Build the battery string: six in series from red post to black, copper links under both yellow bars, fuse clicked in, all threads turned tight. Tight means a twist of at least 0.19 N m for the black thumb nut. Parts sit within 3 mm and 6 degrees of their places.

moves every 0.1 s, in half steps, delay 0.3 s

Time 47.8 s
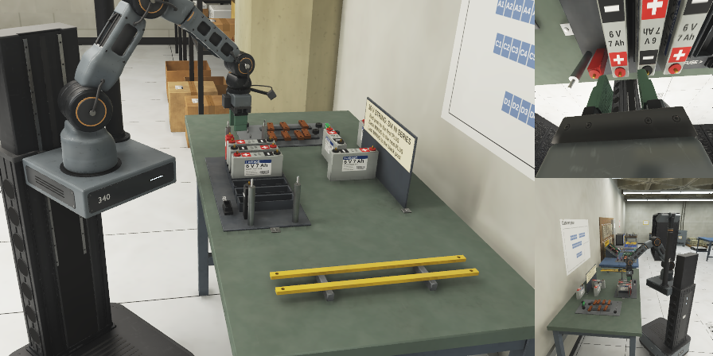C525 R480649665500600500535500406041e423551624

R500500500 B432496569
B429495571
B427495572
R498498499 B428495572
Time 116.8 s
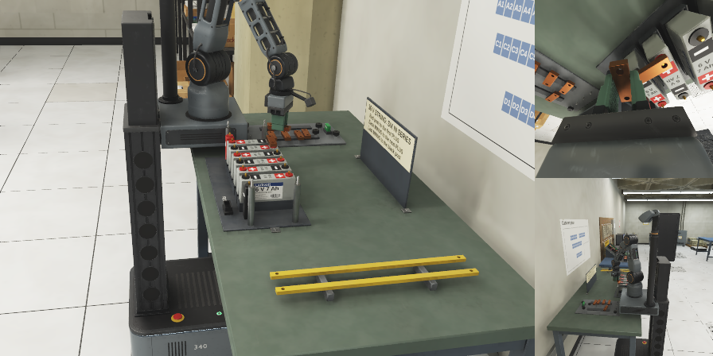C525 R516652662500600500456500410021e471539698

R419506442498570501500
R423508449498564501500
R436510461499552502500
R453510474499538502500
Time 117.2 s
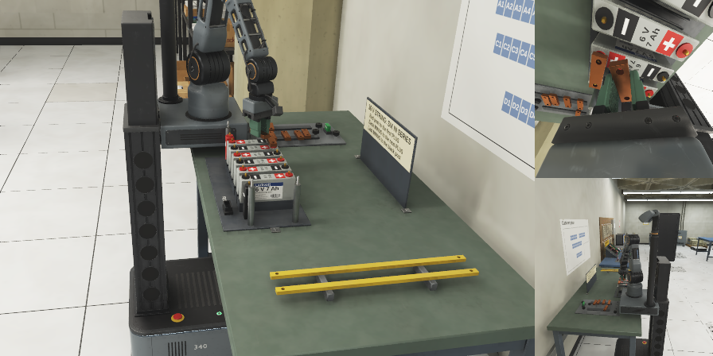C525 R500652646501600501416501445021e467539694

R473510486499522502500
R487506494500510500500
R497502497500504500500
hold
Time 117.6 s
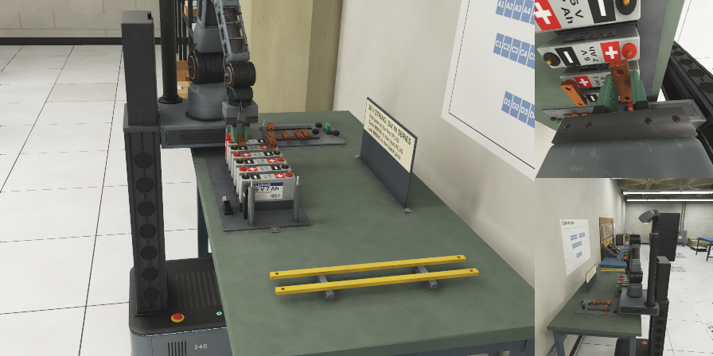C525 R487654639500600500403500477021e466540690

R500500500
hold
hold
hold
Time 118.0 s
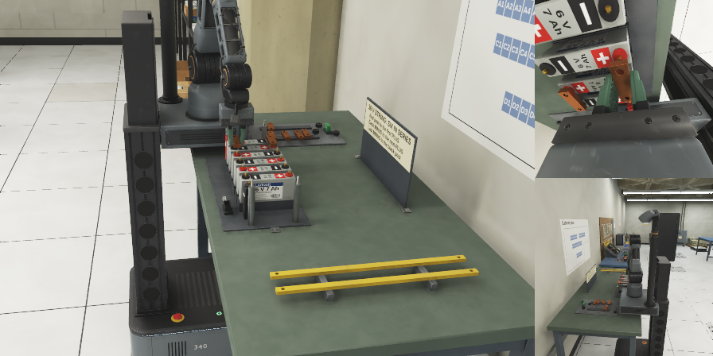C525 R486655638500600500402500479021e466540690

R500500500
R501502498
R501508498500498500500
R501514498
R501518498
R500518500
R500514500
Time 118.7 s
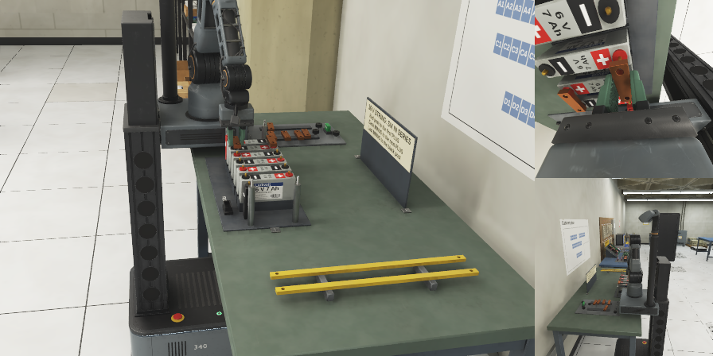C525 R486656638500600500402500478021e466541688

R500510500
R500506500
hold
hold
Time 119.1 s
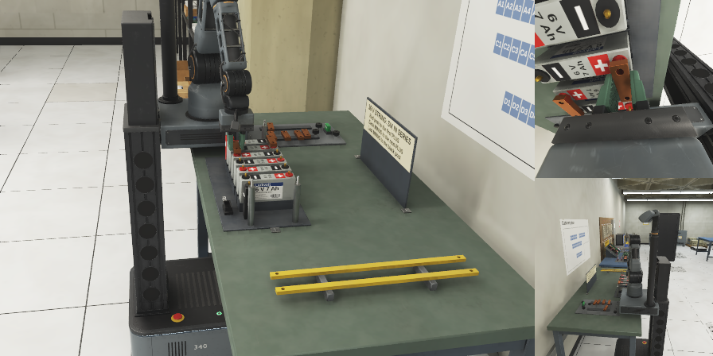C525 R486659638500600500402500478021e468542685

hold
R500500500
hold
hold
hold
R500500500500500500510
R500500500500500500509
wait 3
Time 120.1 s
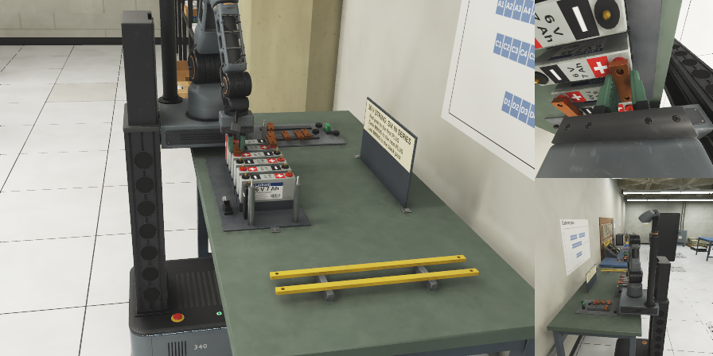C525 R486660638500600500402500478021e468542685

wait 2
R500496500
R502490501500500500506
R504476501
R507462504
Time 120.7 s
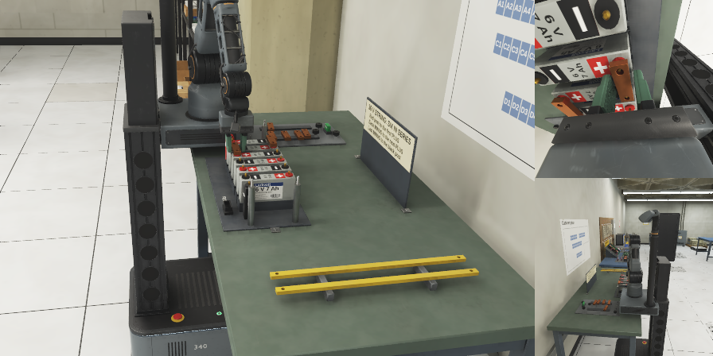C525 R486660638500600500402500478030e468542685

R521454512
R540454521
R559468533
R573482545
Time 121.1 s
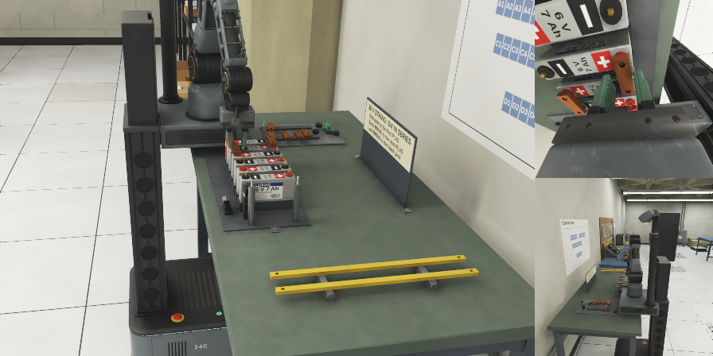C525 R488654639500600500402500478036e466540691

R581492558
R583498569
R577502575
R572502578
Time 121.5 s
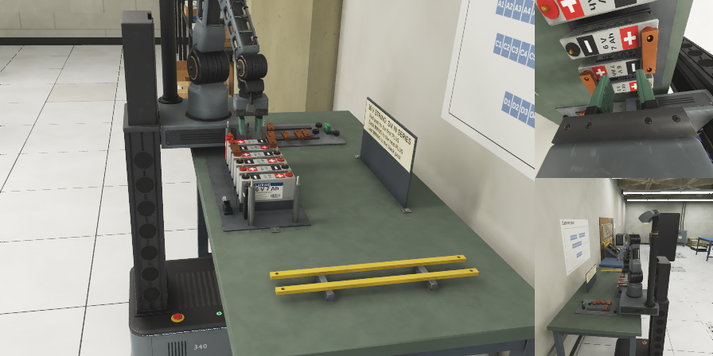C525 R501648647500600500402500478036e467539698

R566504585
R558510589
R549518591
R543526593
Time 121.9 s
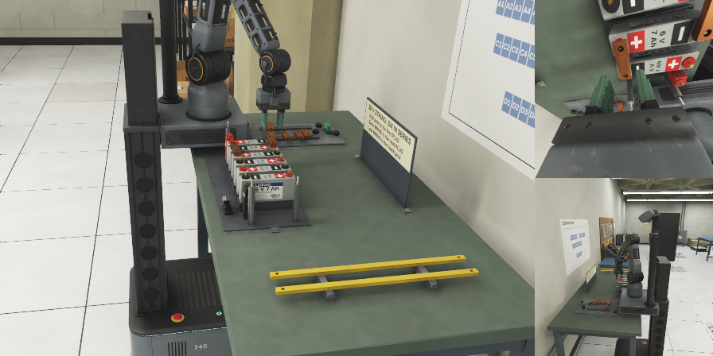C525 R516648663500600500402500478036e469538701

R536534595
R529540595500502500500
R520542599
R512542599
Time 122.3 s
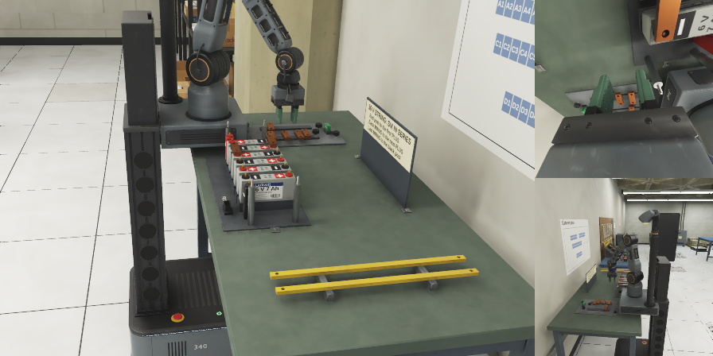C525 R526652683500600500402500478036e474539704

R505542601502500499500
R500542598
R493544593
R488542586
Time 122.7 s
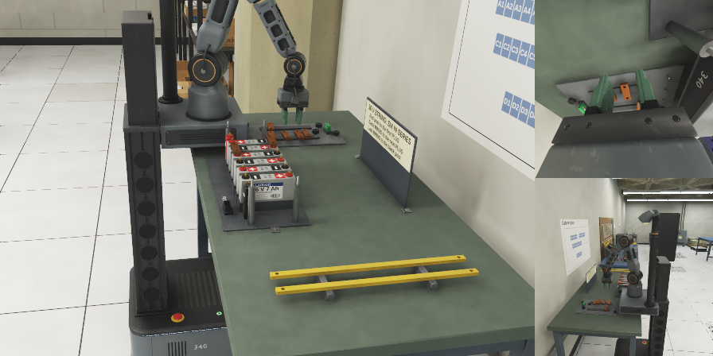C525 R530662707500600499402499479036e483541708

R487538569
R488532549
R492520527
R497510512
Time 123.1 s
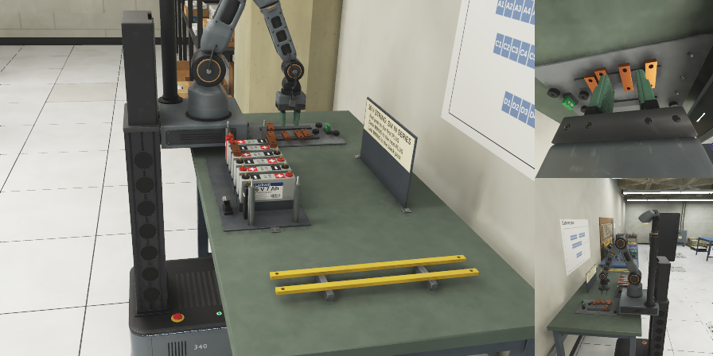C525 R528669723500600499402500479036e490544716

R499504504
hold
R500502500
hold
